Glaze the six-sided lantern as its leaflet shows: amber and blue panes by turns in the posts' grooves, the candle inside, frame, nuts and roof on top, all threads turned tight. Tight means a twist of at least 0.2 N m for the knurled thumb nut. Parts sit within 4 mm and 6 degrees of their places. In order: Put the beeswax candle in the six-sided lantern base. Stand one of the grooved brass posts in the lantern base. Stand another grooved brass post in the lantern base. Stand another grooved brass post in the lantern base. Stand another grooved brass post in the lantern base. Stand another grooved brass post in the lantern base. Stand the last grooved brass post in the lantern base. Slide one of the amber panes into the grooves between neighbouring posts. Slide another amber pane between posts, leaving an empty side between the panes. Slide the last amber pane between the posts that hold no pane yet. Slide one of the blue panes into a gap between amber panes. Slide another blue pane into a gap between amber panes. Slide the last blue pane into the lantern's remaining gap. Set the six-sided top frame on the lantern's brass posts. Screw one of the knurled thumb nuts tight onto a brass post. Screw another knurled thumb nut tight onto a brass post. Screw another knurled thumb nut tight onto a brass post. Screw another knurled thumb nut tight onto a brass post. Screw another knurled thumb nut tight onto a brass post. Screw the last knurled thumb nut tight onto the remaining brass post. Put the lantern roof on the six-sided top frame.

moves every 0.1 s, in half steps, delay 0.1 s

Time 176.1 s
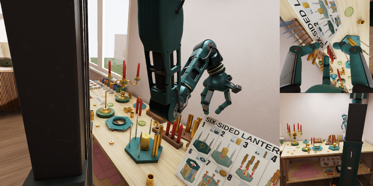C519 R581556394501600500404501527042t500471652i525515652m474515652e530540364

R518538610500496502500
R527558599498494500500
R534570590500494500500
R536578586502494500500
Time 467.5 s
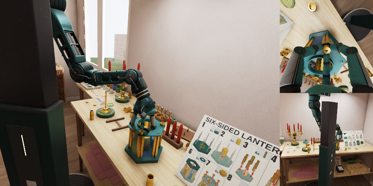C519 R513589391500600500419500559023t500480652i518510653m483510652e436537423

R500500502500586500500t500505498i492496496m507496496
R500500500500608502500t500510495i486492492m513492492
R500500500500614502500t500515492i482489489m518490489
R500500500498614500500
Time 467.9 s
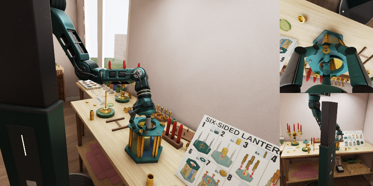C519 R513590391500600501477499597019t500481651i515509651m485508651e445532424

R500498500498614500500
R500498500500614500500i484490491m516490491
R500498500504614499500
R500496500507614494500
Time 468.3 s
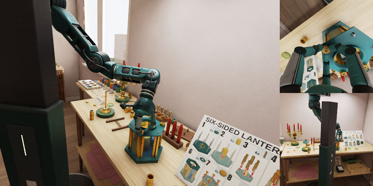C519 R513590391501600501557498582018t500481651i515509651m486508651e460518421

R498496500509614492500
R498496500506614490500
R498494502504614489500
R498494502502614489500i485490491m516489490
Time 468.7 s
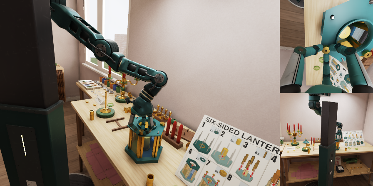C519 R513590391510600501599490511019t500481651i515508651m485509651e466507413

R498496502501612494500m517489490
R500496502502612498500m517489489
R503496503502614502500i485490490m517488489
R502496502507614505500i485490491m517488489
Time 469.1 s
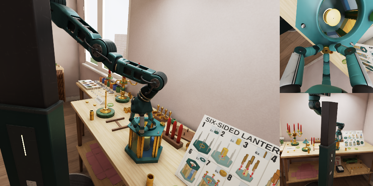C519 R512590391508599492575489435019t500482651i515509651m485509652e464508408

R502498502513614503500i485490491m517488489
R502498500515614503500i485490491m517488489
R502498500513614501500i485490491m517488489
R502498502508614500500i485490491m516488490
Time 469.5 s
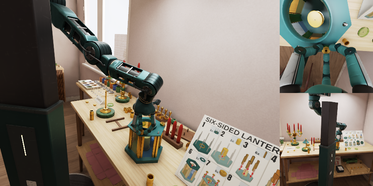C519 R513590390500600498501498400018t500481651i515508651m485509651e457514405

R500498502504614499500i485490491m516488490
R500498502502614498500i485490491m516488490
R500498502500614498500i485490491m516488490
R500498502500614498500i485490491m516488490
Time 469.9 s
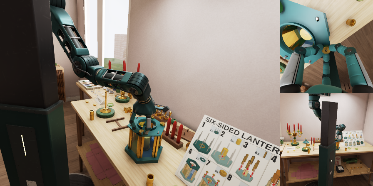C519 R512590390499600500426499433018t500481651i515509651m485509651e443530411

R500498502498614498500i485490491m516487490
R500498502498612498500i485490490m516487489
R502498502498604498500i485490491m515487490
R502498502498568498500i485490491m515487490
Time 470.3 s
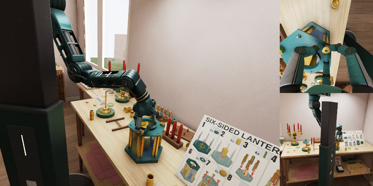C519 R512590391499600501400499507018t500481651i515509651m486508651e435536419

R502498502498528498500i485490491m515487490
Ri485490491m515487490
Ri484489491m515487490
Rt500511495i487491493m512490492
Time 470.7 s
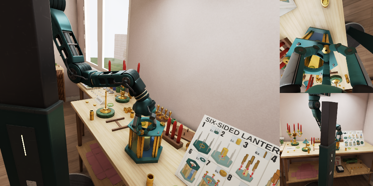C519 R512590391500600501402500519019t500481651i515509652m486508651e435537420

R502496500498498500500t500504498i495497497m505496497
R502496500498492500500t500499500i501500500m499500500
R502494500498456500500t500499500
R502492498498416500500t500498500i501500500m499501500
R500492498498394500500t500498500i500500499m498501500
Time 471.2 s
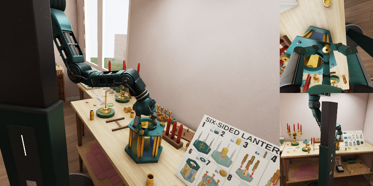C519 R513589391500600500400500498022t500480651i518510652m484509652e436536418

R500494498500390502500t500499500i500500499
R500496498502388502500i502501500m497502500
R500498500502388502500t500499501i503502501m497502501
R500500500500388502500t500498501m497502501
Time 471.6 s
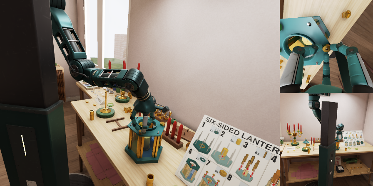C519 R513588391500600500433500426026t500478651i519511652m482510652e445527410

R500500500498388502500
R500500502496388501500
R498498502492388500500t500499500
R498496502489388498500
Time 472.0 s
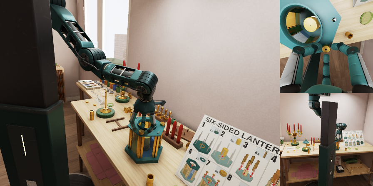C519 R513588391501600497508497400030t500477652i520512652m480512652e458513405

R498496502489388496500
R497498503493388495500
R496500501495388497500
R500498500498388498500
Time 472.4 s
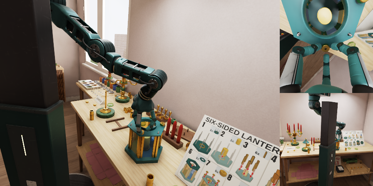C519 R512587391509599494579490439031t500476652i520512652m480512652e464508409

R500500500500388500500
R502504500499388504500
R502510500498388509500
R502510502494388511500
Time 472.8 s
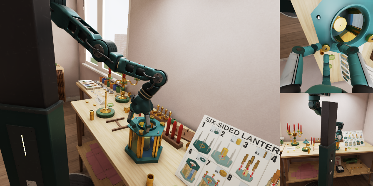C519 R513588391509600502598491516031t500476652i520512652m480512652e466508414

R502510502492394512500
R500508502493430508500
hold
hold
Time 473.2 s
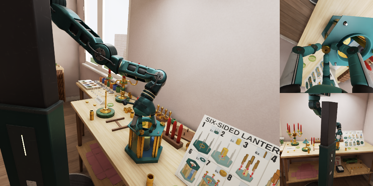C519 R513590391501600501571498571031t500476652i520512652m480512652e463514419

R500500500500500500500
hold
hold
R498500500500502498500t500502500i498499500m502499500
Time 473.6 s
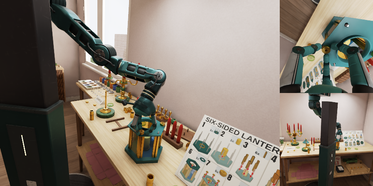C519 R513590391501600501570499571031t500476652i520512652m480512652e463514419

Rt500504500i496498500m504498500
R498500500500504500500t500504500i496497500
R500500500502510500500t500504500i496498500m504498500
R500500500505544495500t500501500i497498499m503498499
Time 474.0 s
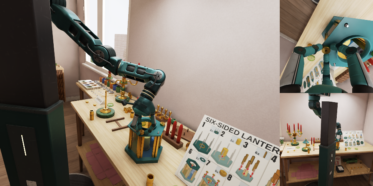C519 R512590391501600501572498569023t500480652i517510653m482510653e463514419

R498498498506584490500t500506497i492495495m509495495
R498498500506604489500
R496498501504610489500t500508496i493496496m509495495
R496496501500612492500t500509496i491495495m511493494
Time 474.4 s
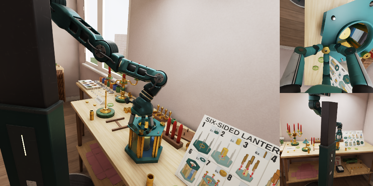C519 R513590391510600501598490516020t500480652i515508651m484509652e465509413

R498496500499612496500t500511495i489493494m513492493
R500496500502612500500t500512494i487492492m516491491
R500496500505610503500t500513494i485491491m517489490
R500498500508610507500t500514494i484490491m518489489
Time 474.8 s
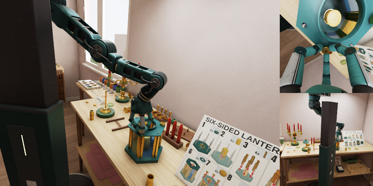C519 R513590391509599493578488438019t500482651i514508651m484509652e463508408

R500498498511612506500m518489489
R500498498513612503500m518489489
R498498498512612499500
R498500500508612498500
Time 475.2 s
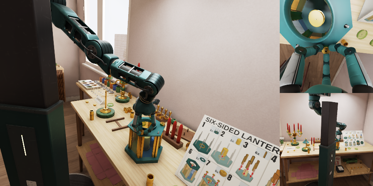C519 R513590390500600497508497400018t500481652i514508651m485509652e456515405

R496500501503612497500
R497500503502612498500
R498500502500614498500
R498500502500614498500
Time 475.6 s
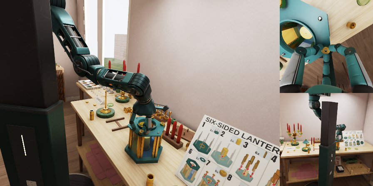C519 R512590390499600500433500426018t500481652i514508651m485509651e442530411

R499498504498614498500t500514492i485491491m517489490
R499498504498614498500i485491491m517489490
R501498504498606498500t500515492i485491491m516489490
R502498502497568497500i485490491m516489490
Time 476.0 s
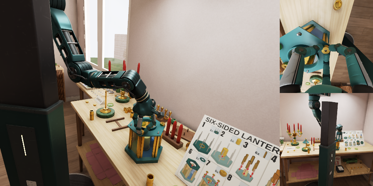C519 R512590391499600501400499499018t500481651i515509651m486508651e435536419

Ri483489490m513490492
Ri482488489m513491492
R502498498500502500500i482488489m512491492
Ri482488489m512491492
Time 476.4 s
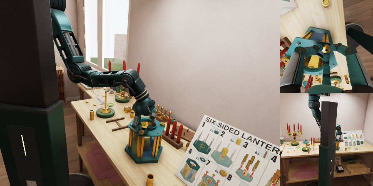C519 R512590391500600500402500518018t500481651i516509652m487507650e434537421

R502498498i482488489m512491492
Rt500511495i487490493m509493495
Rt500504499i495497498m503498499
R502498498500494500500t500499500i501500500m499500500
